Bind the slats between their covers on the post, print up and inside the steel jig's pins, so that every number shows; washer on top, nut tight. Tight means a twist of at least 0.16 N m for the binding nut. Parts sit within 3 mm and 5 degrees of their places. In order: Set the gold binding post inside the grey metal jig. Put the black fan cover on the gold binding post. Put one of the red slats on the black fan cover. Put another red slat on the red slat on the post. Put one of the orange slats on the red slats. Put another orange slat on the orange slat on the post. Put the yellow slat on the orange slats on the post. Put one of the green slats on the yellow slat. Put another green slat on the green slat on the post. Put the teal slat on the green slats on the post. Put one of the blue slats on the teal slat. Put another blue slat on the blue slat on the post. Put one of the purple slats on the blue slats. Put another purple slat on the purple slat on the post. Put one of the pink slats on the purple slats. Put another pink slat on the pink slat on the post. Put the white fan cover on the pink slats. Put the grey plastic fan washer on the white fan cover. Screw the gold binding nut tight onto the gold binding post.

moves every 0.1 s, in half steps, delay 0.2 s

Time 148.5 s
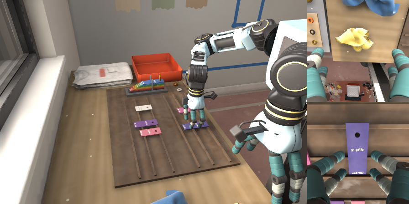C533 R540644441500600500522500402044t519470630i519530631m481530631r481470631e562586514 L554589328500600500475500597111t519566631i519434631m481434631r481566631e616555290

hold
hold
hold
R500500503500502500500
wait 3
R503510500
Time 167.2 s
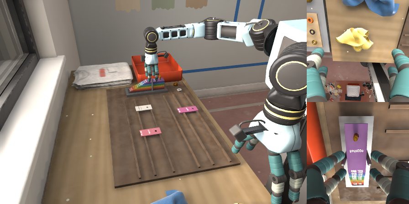C533 R496629522500600500522500402043t519470630i519530631m481530631r481470631e572571528 L554589328500600500475500597111t519566631i519434631m481434631r481566631e616555290

R575490403
R582508396
R582516393
R583522392
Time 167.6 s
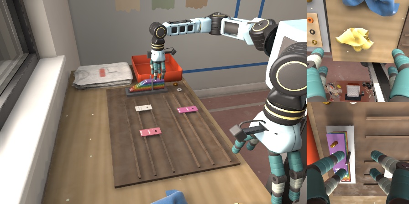C533 R505623510499600501522501402043t519470630i519530631m481530631r481470631e578566531 L554589328500600500475500597111t519566631i519434631m481434631r481566631e616555290

R583524392
R583528394
R582534396
R578544400
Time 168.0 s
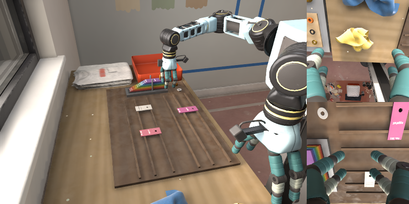C533 R518626492499600501521501402043t519470630i519530631m481530631r481470631e582564533 L554589328500600500475500597111t519566631i519434631m481434631r481566631e616555290

R570560409
R559574424
R540572447
R526562469
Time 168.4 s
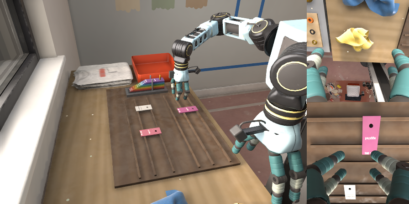C533 R530634476499600501522501402043t519470630i519530631m481530631r481470631e581566533 L554589328500600500475500597111t519566631i519434631m481434631r481566631e616555290

R512538487e490512493
R507520495e494500497
hold
hold
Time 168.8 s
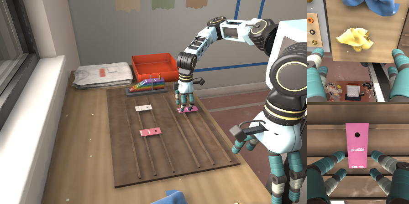C533 R533644471500600500522500402043t519470630i519530631m481530631r481470631e578571531 L554589328500600500475500597111t519566631i519434631m481434631r481566631e616555290

hold
hold
R501510501
R501520501
R503528500
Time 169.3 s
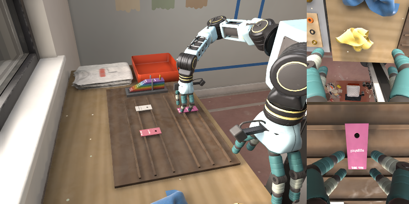C533 R534644471500600500522500402043t519470630i519530631m481530631r481470631e578570531 L554589328500600500475500597111t519566631i519434631m481434631r481566631e616555290

R500526500
R500518500
hold
hold
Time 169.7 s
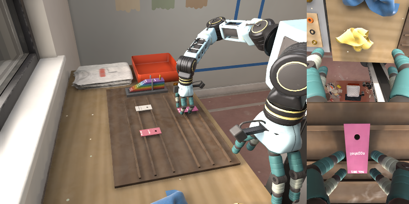C533 R534648471500600500522500402043t519470630i519530631m481530631r481470631e577572530 L554589328500600500475500597111t519566631i519434631m481434631r481566631e616555290

R503500500
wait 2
Rt500504500i500496500m500495500r500504500
hold
Ri500496500r500504500
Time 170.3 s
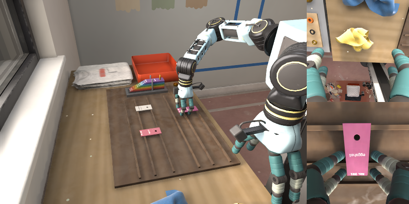C533 R533649471500600500522500402043t519470630i519530631m481530631r481470631e577572530 L554589328500600500475500597111t519566631i519434631m481434631r481566631e616555290

Ri500496500m500499500r500504500
Rt500502500m500496499
Rt500505499i500491498m500490498r500509498
Rt500508498i500487496m500486496r500513496
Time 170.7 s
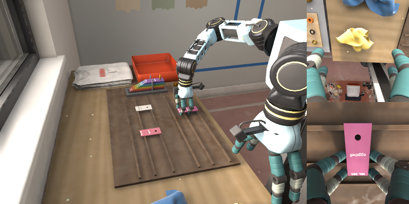C533 R533649471500600500522500402038t519473631i519527631m481527631r481473631e577572530 L554589328500600500475500597111t519566631i519434631m481434631r481566631e616555290

Rt500508498r500513497
R503488500i500488497
R503468500m500488497
R500438503
R496410507
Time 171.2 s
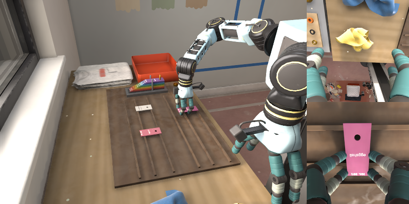C533 R534649471500600500522500402035t519474630i519525630m481525631r481474631e577572530 L554589328500600500475500597111t519566631i519434631m481434631r481566631e616555290

R485394522
R471394541
R455408564
R440430583
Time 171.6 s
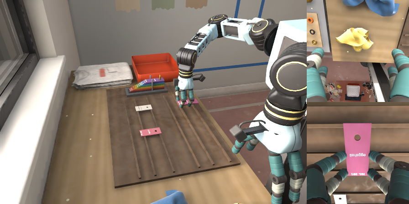C533 R533637472499600500521500402035t519474630i519525630m481525631r481474631e579568532 L554589328500600500475500597111t519566631i519434631m481434631r481566631e616555290

R431452596
R425472602
R424486607
R424494607
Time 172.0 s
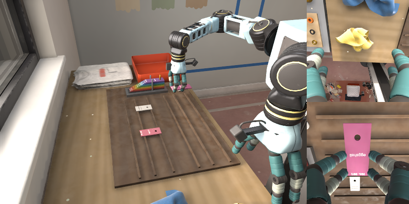C533 R524624484500600500522500402035t519474630i519525630m481525631r481474631e583563533 L554589328500600500475500597111t519566631i519434631m481434631r481566631e616555290

R424498607
R424498607
R425502608
R427506604
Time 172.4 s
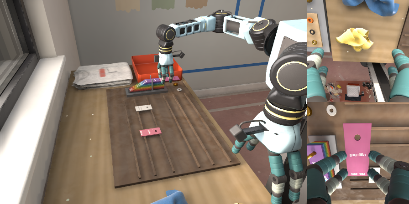C533 R511623501501600499522499402035t519474630i519525630m481525631r481474631e581564533 L554589328500600500475500597111t519566631i519434631m481434631r481566631e616555290

R439516588
R456526563
R476528535
R491518516
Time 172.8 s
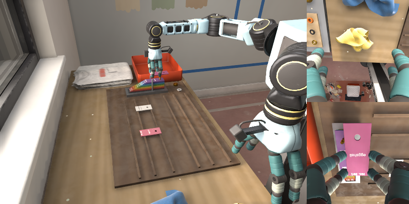C533 R499623518501600499522498402035t519474630i519525630m481525631r481474631e575568529 L554589328500600500475500597111t519566631i519434631m481434631r481566631e616555290

hold
hold
hold
R499500499
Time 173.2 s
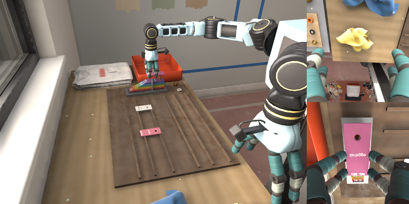C533 R496627523500600499522499402035t519474630i519525630m481525631r481474631e572570528 L554589328500600500475500597111t519566631i519434631m481434631r481566631e616555290

hold
R499500499
R500502500
R501510499
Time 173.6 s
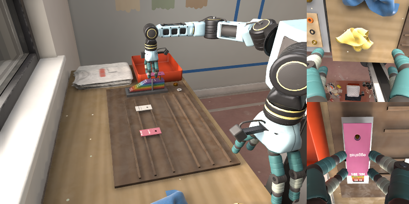C533 R495627523500600500522500402035t519474630i519525630m481525631r481474631e572570528 L554589328500600500475500597111t519566631i519434631m481434631r481566631e616555290

R503520500
R503526500
R503530500
R503530500
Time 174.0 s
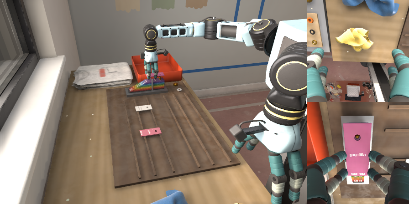C533 R495629523500600500522500402035t519474630i519525630m481525631r481474631e572571527 L554589328500600500475500597111t519566631i519434631m481434631r481566631e616555290

R503528500
R501520499
hold
hold
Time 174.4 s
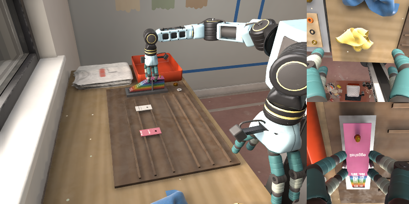C533 R495634523500600500522500402035t519474630i519525630m481525631r481474631e572572527 L554589328500600500475500597111t519566631i519434631m481434631r481566631e616555290

hold
Rt500506499i500492498m500491498r500510497
Rt500502500i500497500m500497500r500503500
Rt500499500i500501500m500501500r500499500
Rt500497500i500503500m500503500r500497500
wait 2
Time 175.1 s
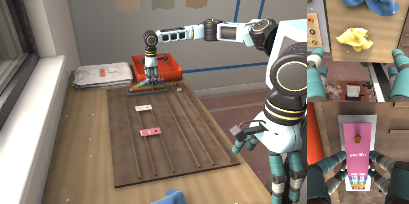C533 R495635523500600500522500402037t519473631i519526631m481526631r481473631e571573527 L554589328500600500475500597111t519566631i519434631m481434631r481566631e616555290

R503494500i500502500m500502500r500498500
R503474500t500499500
R503452494m500502500
R502430474
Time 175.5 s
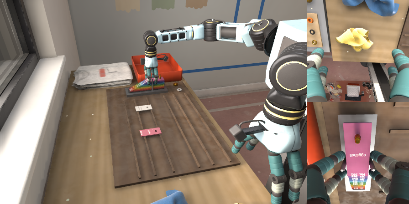C533 R495636523500600500522500402042t519471630i519529631m481529631r481471631e571573527 L554589328500600500475500597111t519566631i519434631m481434631r481566631e616555290

R501420449
R498438417e483494489
R497464388e469504480
R494492370e465512473
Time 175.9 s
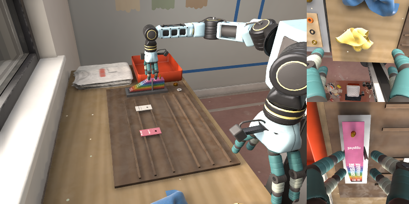C533 R495626520500600500522500402043t519470630i519530631m481530631r481470631e572571527 L554589328500600500475500597111t519566631i519434631m481434631r481566631e616555290

R495506363499500499500
R495512363
R497514361
R497514361
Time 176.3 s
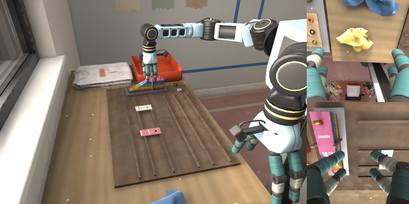C533 R494623501500600500521500402043t519470630i519530631m481530631r481470631e567572524 L554589328500600500475500597111t519566631i519434631m481434631r481566631e616555290

R497514361
R495514363
R495514363
R495514363
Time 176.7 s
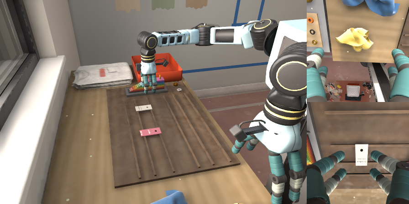C533 R493625478500600500521500402043t519470630i519530631m481530631r481470631e559576516 L554589328500600500475500597111t519566631i519434631m481434631r481566631e616555290

R495518363e452516416
R496526366
R497536370
R498554381
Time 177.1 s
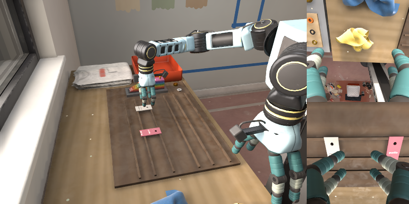C533 R491628456501600500521500402043t519470630i519530631m481530631r481470631e551580503 L554589328500600500475500597111t519566631i519434631m481434631r481566631e616555290

R497568400
R498572431
R501562460
R502542486500500503500
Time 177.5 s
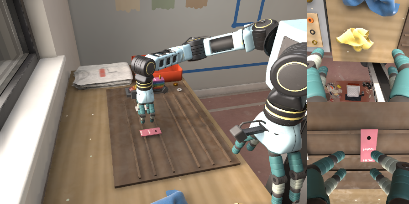C533 R490636436501600500521500402043t519470630i519530631m481530631r481470631e545584489 L554589328500600500475500597111t519566631i519434631m481434631r481566631e616555289

hold
hold
hold
hold
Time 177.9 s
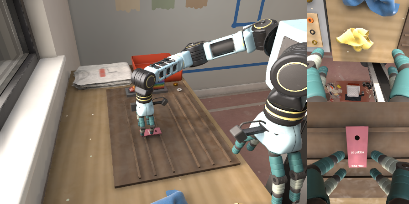C533 R490644430500600500521500402043t519470630i519530631m481530631r481470631e545587484 L554589328500600500475500597111t519566631i519434631m481434631r481566631e617555289

R501500501
hold
R502500504
R502500504
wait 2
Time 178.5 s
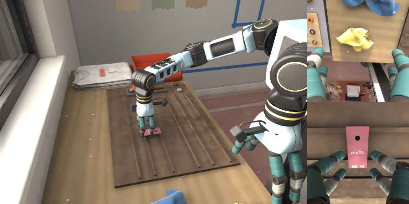C533 R490644431500600500521500402043t519470630i519530631m481530631r481470631e545587484 L554589328500600500475500597111t519566631i519434631m481434631r481566631e617555289

hold
R501510501
R503522500
R503530500
R503528500
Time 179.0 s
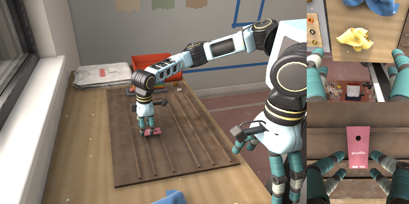C533 R490645431500600500521500402043t519470630i519530631m481530631r481470631e545587484 L554589328500600500475500597111t519566631i519434631m481434631r481566631e617555289

R501518501
hold
hold
hold
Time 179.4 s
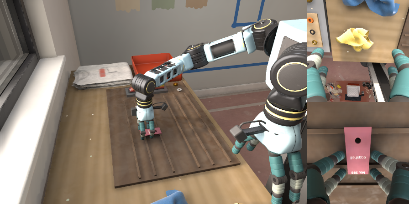C533 R490650431500600500521500402043t519470630i519530631m481530631r481470631e546589483 L554589328500600500475500597111t519566631i519434631m481434631r481566631e617555289

hold
Rt500504500i500496500m500495500r500505500
hold
Ri500496500
Ri500499500m500495500r500505500
Rt500502500i500497499m500496499r500504499
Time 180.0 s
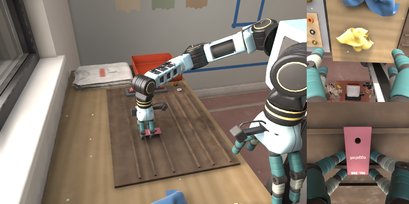C533 R490650431500600500521500402039t519473631i519528631m481528631r481472631e546589483 L554589328500600500475500597111t519566631i519434631m481434631r481566631e617555289

Rt500505499i500491498m500492498r500508498
Rt500508498i500486496m500487496r500513496
Ri500487497
R503488500t500506499i500490498m500490498r500510498
R501466501t500505499i500492498m500492498r500508498
R503434506
R503402514
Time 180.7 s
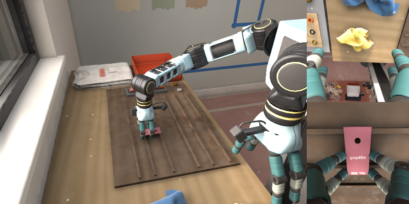C533 R490649431500600500521500402035t519474630i519526630m481526631r481474631e546589483 L554589328500600500475500597111t519566631i519434631m481434631r481566631e617555289

R504386534m500491498r500509498
R504390564t500506499i500490498m500490498r500511498e501458552
R507408593t500507498i500489497m500488497r500512497e510462569
R509434617i500488497e523468584
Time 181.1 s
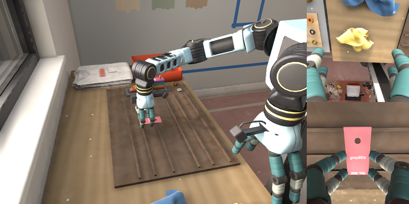C533 R490634434499600500521500402036t519474630i519526630m481526631r481474631e545585487 L554589327500600500475500597111t519566631i519434631m481434631r481566631e617555289

R511458633r500512497
R512478641
R512490644
R510496643
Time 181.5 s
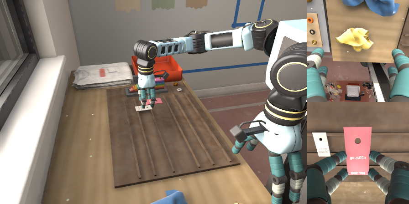C533 R491624452499600500521500402035t519474630i519526630m481526631r481474631e548579500 L554589328500600500475500597111t519566631i519434631m481434631r481566631e617555289

R512498641
R512498641
R513498642t500504499i500492498m500492498r500508498
R512498641
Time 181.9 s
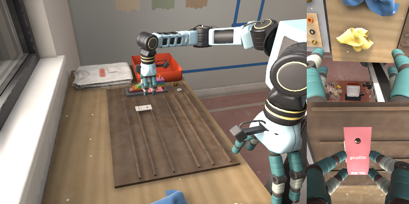C533 R493623475500600500522500402035t519474630i519526630m481526631r481474631e557577514 L554589328500600500475500597111t519566631i519434631m481434631r481566631e616555289

R512498641t500505499i500491498m500490498r500510498
R512498641i500492498m500492498r500508498
R513500640i500491498m500490498r500510498
R513504637t500506499i500489498m500489497r500511497
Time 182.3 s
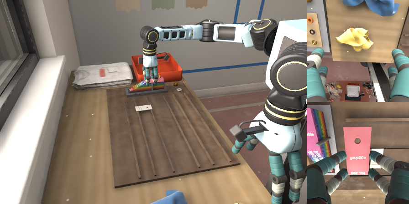C533 R495623498500600499522500402036t519474630i519526630m481526631r481474631e566573523 L554589328500600500475500597111t519566631i519434631m481434631r481566631e616555289

R512512617t500507499i500488497m500488497r500513497
R508524583
R506526549
R504518522r500512497
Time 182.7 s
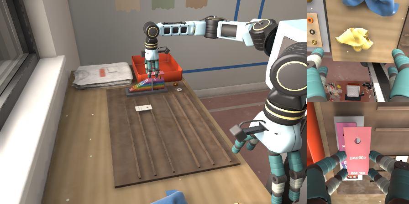C533 R496624520500600499521499402035t519474630i519526630m481526631r481474631e572570528 L554589328500600500475500597111t519566631i519434631m481434631r481566631e616555290

Rt500506499i500490498m500490498r500510498
Rt500505499i500492498m500492498r500508498
hold
hold
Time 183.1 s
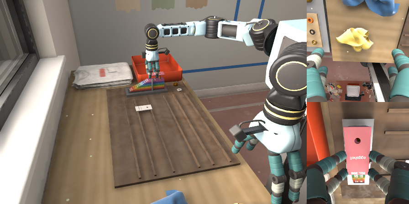C533 R497628524500600500521500402035t519474631i519526631m481526631r481474631e573570528 L554589328500600500475500597111t519566631i519434631m481434631r481566631e616555290

hold
hold
R503498497
hold
R503498497
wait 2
R500500497
R500504497
R500510497
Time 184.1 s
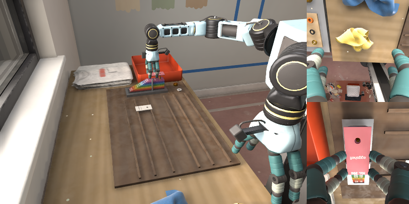C533 R497628524500600500521500402036t519474631i519526631m481526631r481474631e573570528 L554589328500600500475500597111t519566631i519434631m481434631r481566631e616555290

R501518499
R501522499
R504524498
R504524498
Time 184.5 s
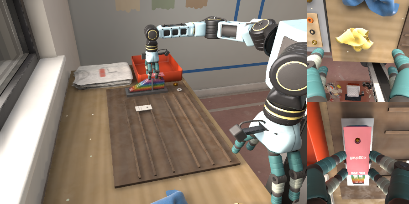C533 R496629523500600500521500402036t519474631i519526631m481526631r481474631e573570528 L554589328500600500475500597111t519566631i519434631m481434631r481566631e616555290

R504522498
R501516499
hold
hold
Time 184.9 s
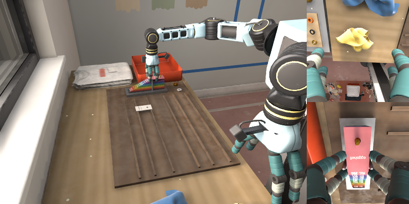C533 R497633523500600500521500402036t519474631i519526631m481526631r481474631e573571528 L554589328500600500475500597111t519566631i519434631m481434631r481566631e616555290

hold
Rt500504499i500494499m500494499r500506498
Rt500501500i500498500m500498500r500502500
Rt500499500i500501500m500501500r500499500
Rt500497500i500503500m500503500r500497500
R503498500
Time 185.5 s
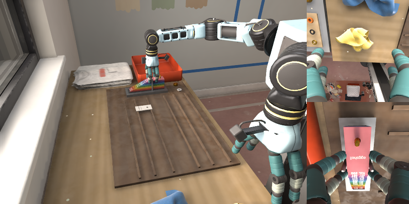C533 R496634523500600500521500402036t519474631i519526631m481526631r481474631e573572528 L554589328500600500475500597111t519566631i519434631m481434631r481566631e616555290

Rt500498500m500502500
R503494500i500501500r500498500
R503476500i500501500m500501500
R503454494t500499500i500501500m500501500
R497436470
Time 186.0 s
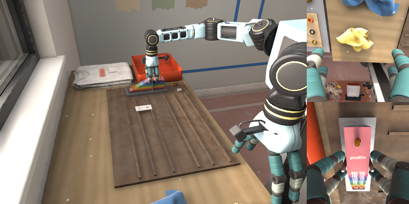C533 R496634523500600500521500402042t519471631i519529631m481529631r481471631e573572528 L554589328500600500475500597111t519566631i519434631m481434631r481566631e616555290

R492432441i500501500m500501500e480492490
R483454409e468504479
R480484386e458514469
R478510374e452524461
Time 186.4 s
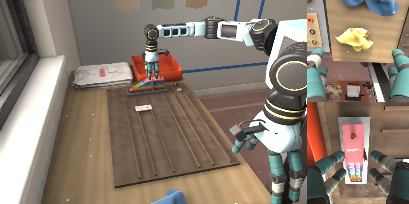C533 R496626520500600500521500402044t519470631i519530631m481530631r481470631e572570528 L554589328500600500475500597111t519566631i519434631m481434631r481566631e616555290

R477526368e446528453
R477538371
R478548374
R481566388
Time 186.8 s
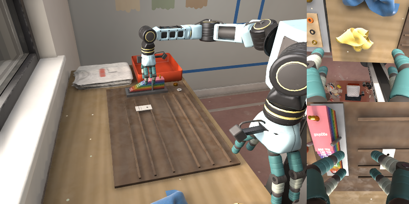C533 R492626501500600501521501402044t519470631i519530631m481530631r481470631e565573522 L554589328500600500475500597111t519566631i519434631m481434631r481566631e616555290

R485578404
R490578434
R496566463
R501542484
